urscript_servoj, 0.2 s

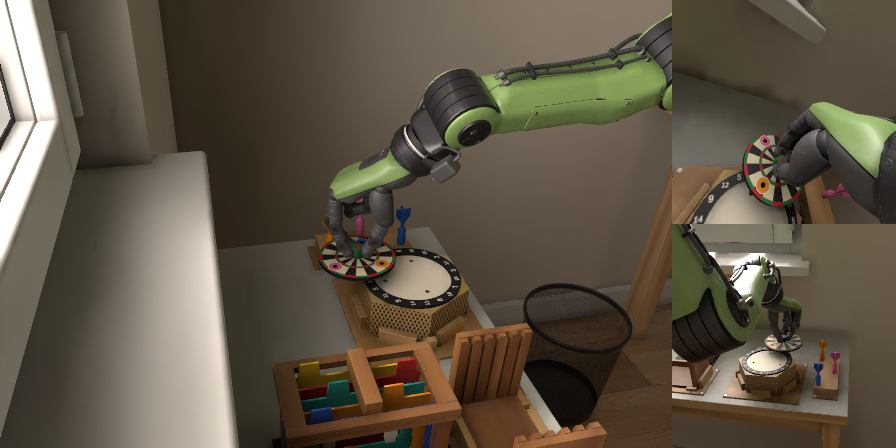R joints -5 24 94 -59 41, 455 -353 849, 1 0 -100, 84 -54 1, 7, tips 15 34 124, 23 56 125, 6 57 126, -10 42 56. Torso joints 844. Base. Camera 686 269 1295, -26 -81 -53, -95 30 2
servoj([-0.0809, 0.4102, 1.6427, -1.0281, 0.7150])
rq_move(235)
set_thumb([0.015, 0.034, 0.124])
set_index([0.023, 0.056, 0.125])
set_middle([0.006, 0.057, 0.126])
set_ring([-0.010, 0.042, 0.056])
set_torso([0.844])
set_base([0.000, 0.000, 0.0000])

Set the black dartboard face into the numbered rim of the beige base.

servoj([-0.1966, 0.4094, 1.7577, -1.0191, 0.7081])
rq_move(255)
set_thumb([0.016, 0.046, 0.120])
set_index([0.023, 0.051, 0.123])
set_middle([0.006, 0.050, 0.122])
set_base([0.000, 0.000, 0.0001])
